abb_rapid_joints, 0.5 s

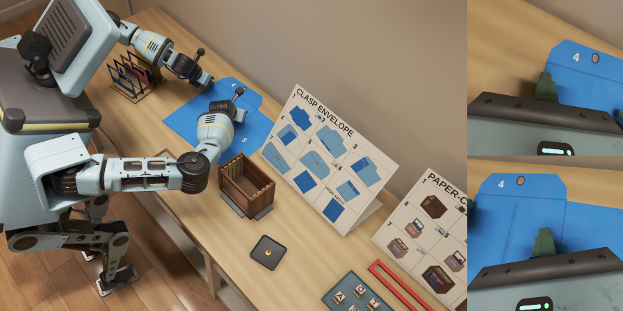R joints 110 30 -92 78 -113 42 23, 704 -113 16, 55 36 -75, 55 -83 1, 0. L joints 121 14 -109 73 -122 63 90, 700 89 18, 58 10 -81, 27 -96 8, 0. Torso joints 356. Base. Camera 116 -1035 1234, 31 50 -81, 85 -53 -1
T_ROB_R: MoveAbsJ [109.5,30.4,-92.2,78.4,-113.5,41.6,23.2], vmax, fine, tool0;
T_ROB_R: g_MoveTo 0.0;
T_ROB_L: MoveAbsJ [120.6,13.9,-108.5,73.3,-121.9,63.0,90.4], vmax, fine, tool0;
T_ROB_L: g_MoveTo 0.0;
Set_torso [355.9];
Set_base [0.0,0.0,0.0];

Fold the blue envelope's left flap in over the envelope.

T_ROB_R: MoveAbsJ [109.6,28.6,-94.2,80.1,-116.0,42.5,28.2], vmax, fine, tool0;
T_ROB_R: g_MoveTo 0.1;
T_ROB_L: MoveAbsJ [120.5,17.8,-109.4,77.9,-122.4,63.3,91.2], vmax, fine, tool0;
Set_torso [355.0];
Set_base [0.1,-0.1,0.0];
